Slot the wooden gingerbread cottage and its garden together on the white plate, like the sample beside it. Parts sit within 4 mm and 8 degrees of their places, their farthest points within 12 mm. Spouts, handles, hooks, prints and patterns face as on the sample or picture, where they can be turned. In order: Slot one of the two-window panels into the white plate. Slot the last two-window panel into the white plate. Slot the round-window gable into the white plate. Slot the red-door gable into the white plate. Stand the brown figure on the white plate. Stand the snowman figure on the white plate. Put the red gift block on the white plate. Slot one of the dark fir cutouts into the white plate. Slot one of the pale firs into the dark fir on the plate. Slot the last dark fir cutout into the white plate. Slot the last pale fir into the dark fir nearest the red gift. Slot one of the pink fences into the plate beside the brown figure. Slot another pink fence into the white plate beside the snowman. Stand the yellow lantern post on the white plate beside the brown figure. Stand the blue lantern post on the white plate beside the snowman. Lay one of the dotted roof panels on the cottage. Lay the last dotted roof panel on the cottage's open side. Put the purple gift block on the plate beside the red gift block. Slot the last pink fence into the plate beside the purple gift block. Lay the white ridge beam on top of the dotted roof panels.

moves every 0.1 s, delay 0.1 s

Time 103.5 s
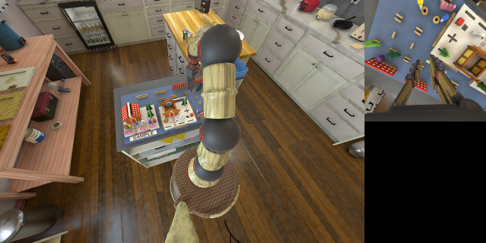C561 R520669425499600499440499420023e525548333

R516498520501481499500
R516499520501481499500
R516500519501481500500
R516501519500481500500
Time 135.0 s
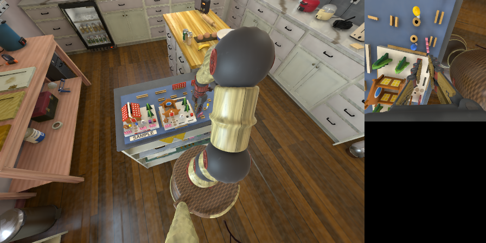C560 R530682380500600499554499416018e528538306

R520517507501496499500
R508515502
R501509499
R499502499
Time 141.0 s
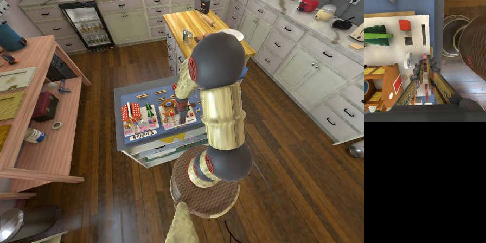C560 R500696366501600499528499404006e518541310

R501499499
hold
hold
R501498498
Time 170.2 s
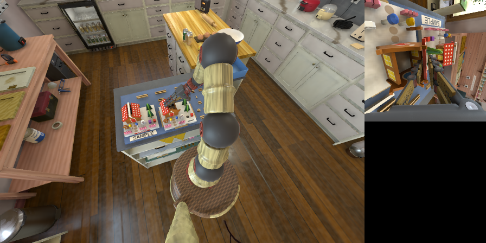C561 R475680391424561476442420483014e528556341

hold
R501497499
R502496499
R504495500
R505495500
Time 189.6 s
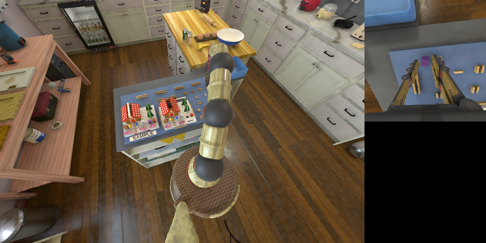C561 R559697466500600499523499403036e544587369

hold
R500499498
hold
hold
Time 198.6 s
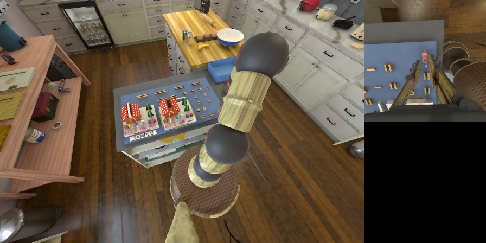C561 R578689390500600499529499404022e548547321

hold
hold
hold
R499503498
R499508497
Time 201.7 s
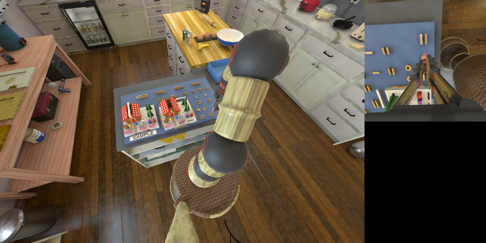C560 R562683385499600500529500404007e540541312

R446495479499500503500
R446497479499500503500
R446501479499500504500
R448505480499500504500
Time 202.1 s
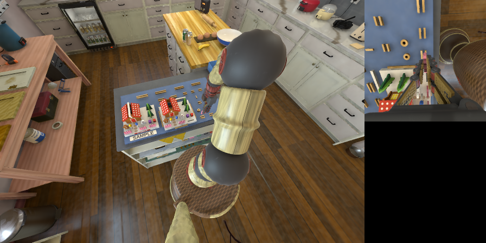C560 R540681377497600499528500404007e532538304

R454512483
R463516486499500503500
R478518491
R492517496
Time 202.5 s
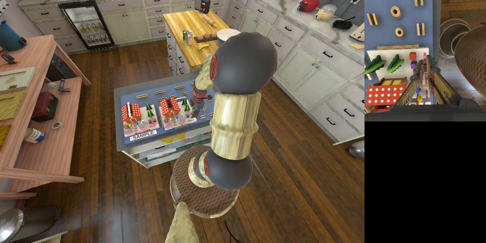C560 R521686371494600498528500404007e528538303

R499511499
hold
hold
hold
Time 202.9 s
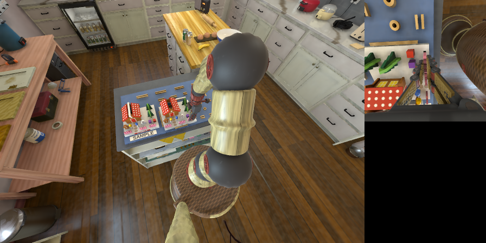C561 R518691369492600497528500404007e527540305

R500501499
R500503500
R500504500
R501504499
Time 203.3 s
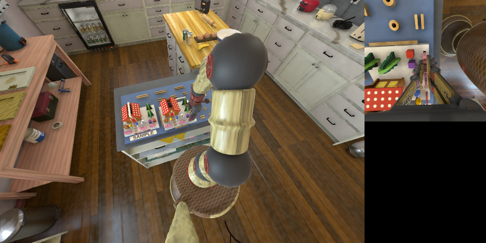C560 R518691370492600497528500404007e527540307

R502502499
R503500499
R502501499501500497500
R500504499502500494500
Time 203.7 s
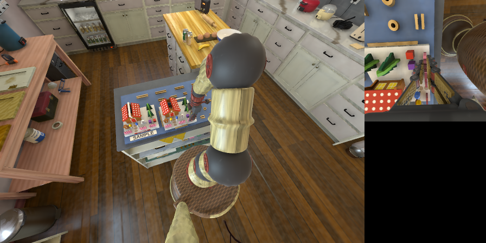C560 R519693370492600497529500404007e528541308

R499506498502500493500
R498508498501500495500
R499511498
R500512498
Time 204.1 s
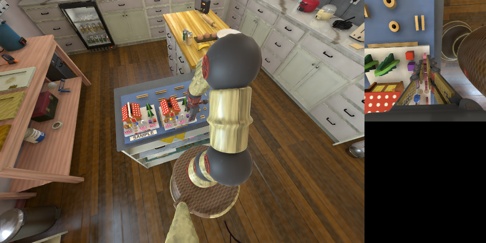C560 R518694370500600500529500404007e525541308

R500510498
hold
R500507498500500500500
hold
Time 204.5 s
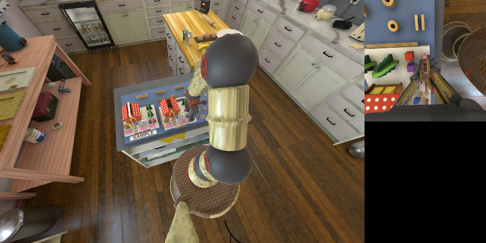C560 R518696371500600500529500404007e524542310

hold
R500503498500500500511
R500499498
R500498498
hold
R501498498
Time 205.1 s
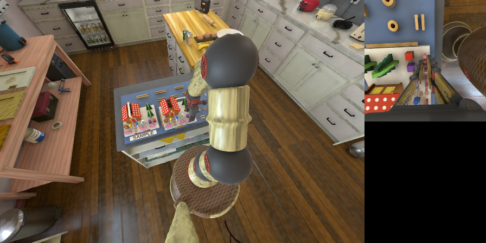C560 R518696370500600499529499404012e525542309

hold
hold
hold
R500489499
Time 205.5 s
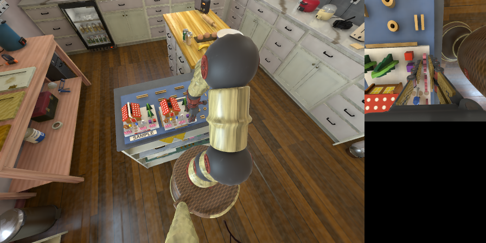C560 R518696370500600500529500404018e525542309

R500479500
R498467505
R495462511500501500508
R489462524
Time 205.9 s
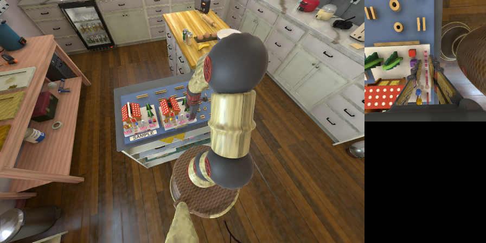C560 R517686371500600500528500404018e525539303

R485470535
R482478544
R481484546500501500500
R480489546
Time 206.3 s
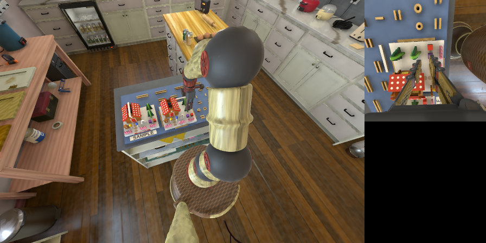C560 R511675387501600499528499404025e524538306

R481492546
R481497546500501500500
R480500547
R480507546
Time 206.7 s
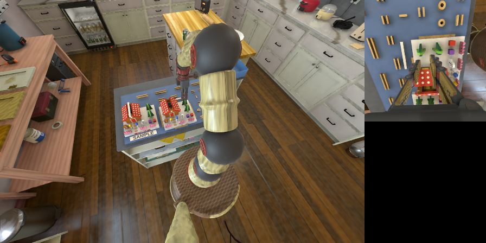C561 R503673407501600499526498403026e520542321

R481512544
R484523536501501501500
R488531527
R494537514
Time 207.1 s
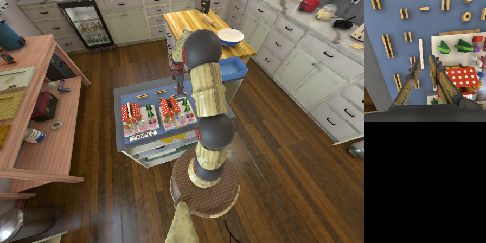C561 R496681424501600498525498403026e516552337

R498535504
R500528498
R500519497
R500510498
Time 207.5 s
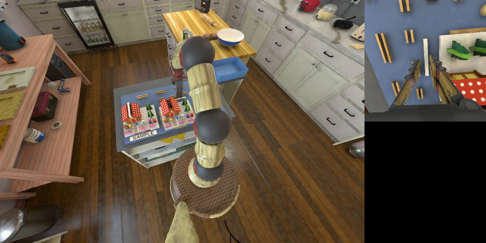C561 R495694426501600499525499403026e513560345

R500503499501500500500
hold
hold
R501500497
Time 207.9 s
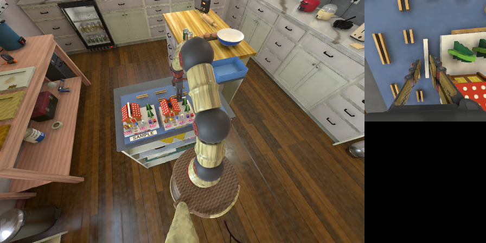C561 R495696426500600499525499403026e513561346

R502502497
R502504496
R502506496
R501507497
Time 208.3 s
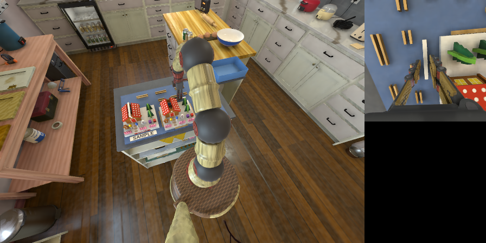C561 R496698425500600500525499403026e513561346

R500508498500500500474
R500506499
R500503499
R500500499
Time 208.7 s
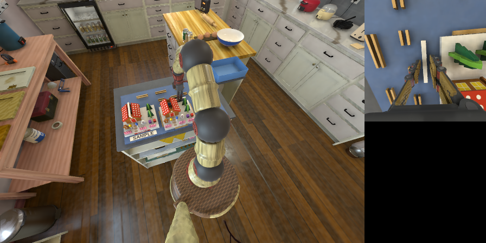C561 R496702425500600499525499403026e513563347

hold
hold
hold
hold
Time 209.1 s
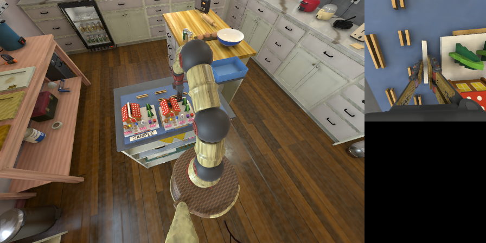C561 R496702425500600499525499403011e513563348

hold
R500488498
R500477498500502500500
R498464496500508500500
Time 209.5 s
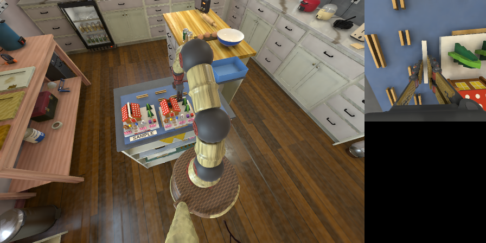C561 R496700425500600500525500403011e513563347

R497459491498514500500
R496460489498517500500
R495466487497518500500
R493472484497518500500
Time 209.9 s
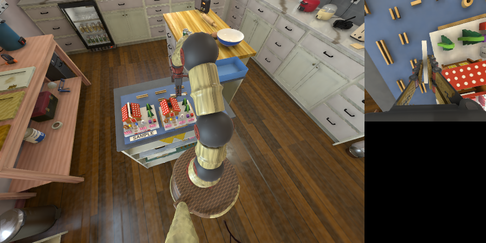C561 R495684422500600498505498400010e514555340

R493475483497519500500
R493477482497519500500
R492479482498519500500
R492482481498518501500
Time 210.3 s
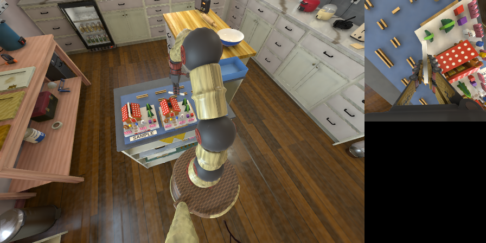C561 R492674416499600495477495403010e515550333

R492483481498518501500
R492485481497518501500
R492487481497519501500
R492489482498519501500
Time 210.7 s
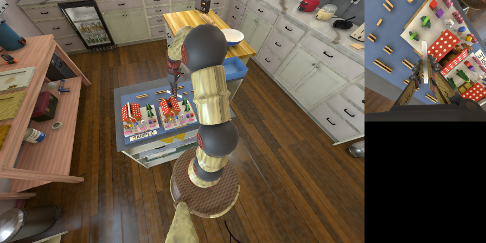C561 R488668408496600492452491412010e515545327

R492489481498518502500
R492491481498518502500
R493492482498519502500
R493494483498519502500
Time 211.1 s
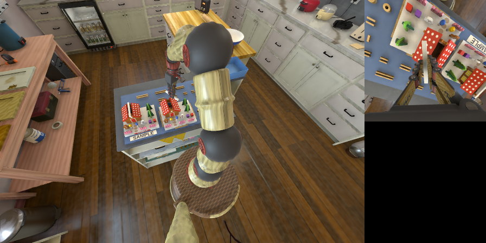C561 R484665401492599492431488429010e516542321

R493496483498518502500
R493498484499518502500
R493501484499519502500
R494504487499519502500
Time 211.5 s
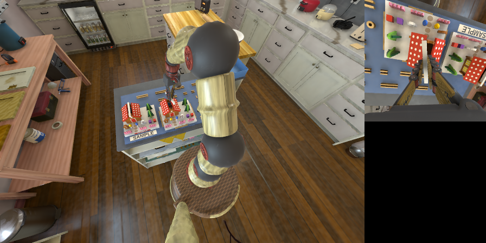C561 R481664395487599493414485451010e517540315

R495508489499517502500
R498512493499512502500
R500513497499507501500
R501509499
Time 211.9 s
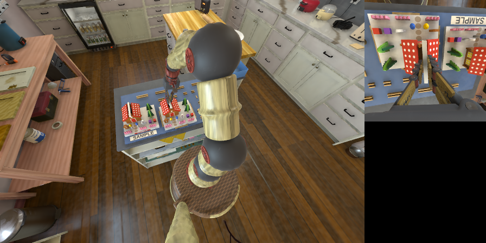C560 R479668391483598495406482470010e517539313

hold
R500498499501500500500
hold
hold
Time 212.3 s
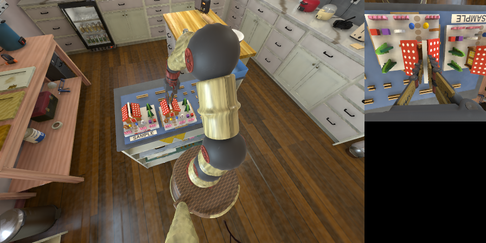C561 R479670391483598495406483472010e517540314

R501502499
R501506499
R501505499
R501502500
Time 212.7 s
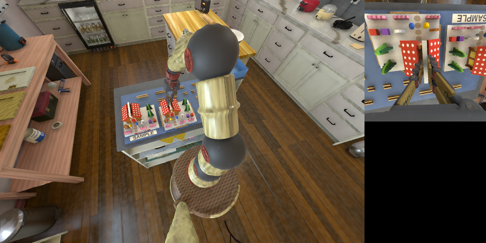C561 R479672391483598495406483472010e517540314

R502500500
R503500499500500499500
R502501499502500494500
R499503499504500490500
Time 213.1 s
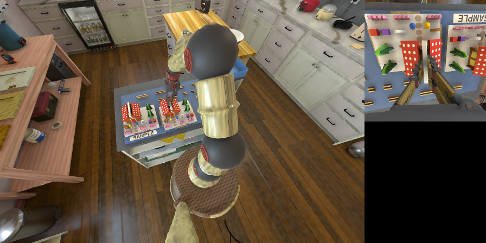C561 R480673391484599495405484472010e517541315

R498503498504500488500
R498503498503500491500
R499502499502500495500
R500502499
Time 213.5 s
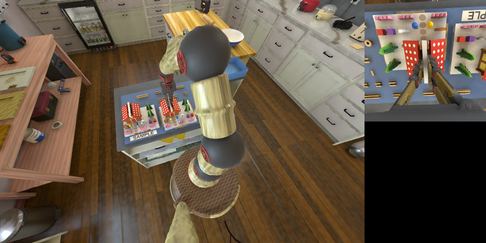C561 R479674391499600500404499471010e513541314

R501501499
hold
hold
R501499499500500500510
R501498499500500500507
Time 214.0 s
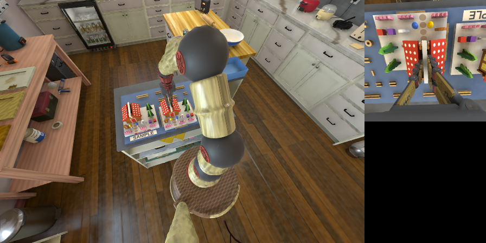C561 R479675391500600500404500471010e512541315

hold
hold
hold
hold
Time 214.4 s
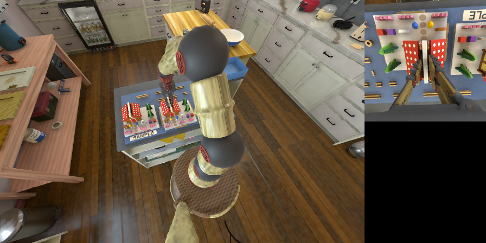C561 R479675391500600500404500471019e512541315

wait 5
R501499500
hold
hold
R501498499
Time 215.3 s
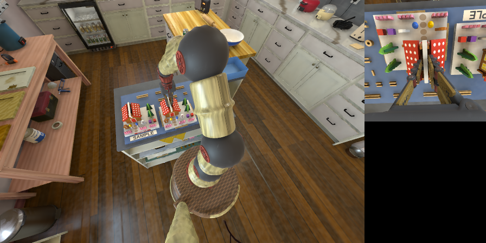C561 R479675391500600500404500471018e512541315

R501496499500500500540
R501488498500500500540
R501478497500500500540
R502466494500500500540
R504457489500500500540
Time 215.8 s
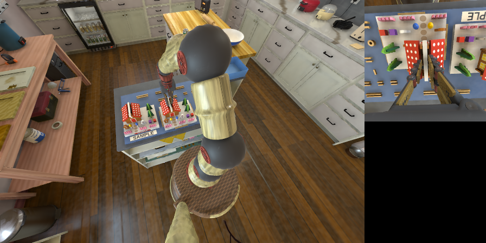C561 R479671391500600500404500471019e513540312

R507453481500500500540
R509455474500500500540
R510463470500500500540
R509472470500500500540
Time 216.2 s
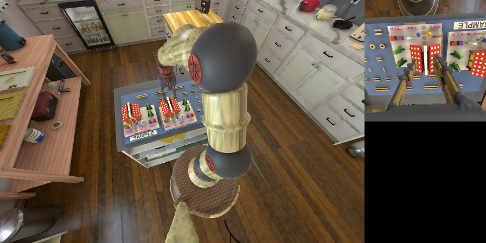C561 R482653384500600500404500471050e519534299

R508482475
R506489481
R504495490
hold
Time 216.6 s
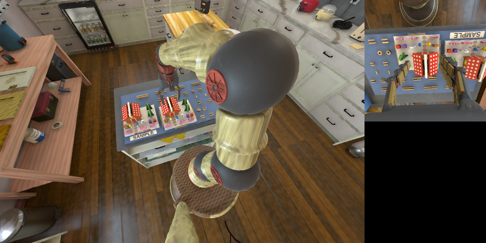C560 R484645374499600501404500471086e524531287

hold
hold
R501498499
hold
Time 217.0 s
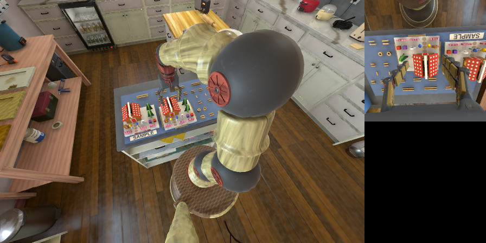C560 R485644373500600500404500471090e524531286

hold
hold
hold
hold
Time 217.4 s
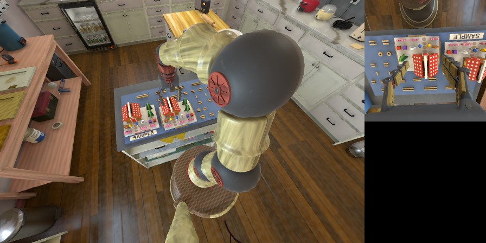C560 R484644373500600500404500471090e524531286

hold
hold
hold
hold
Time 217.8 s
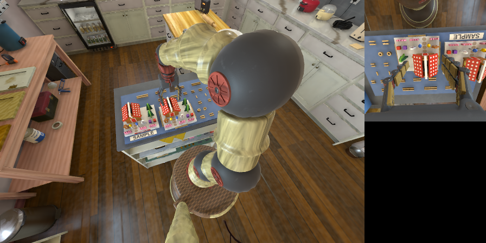C560 R484644373500600500404500471090e524531286

done
